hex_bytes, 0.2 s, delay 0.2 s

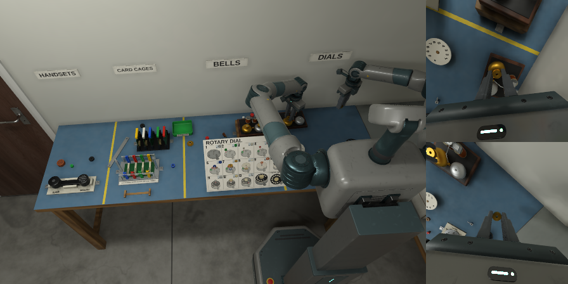R 700 1255 1138, 0 100 0, 84 0 55, 25. L 423 1349 1133, -1 100 0, -56 0 83, 25. Base. Camera 1421, -2 81 58, 100 2 0

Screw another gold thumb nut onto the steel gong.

800800800800800800FFF809806818800800800FFF800800800
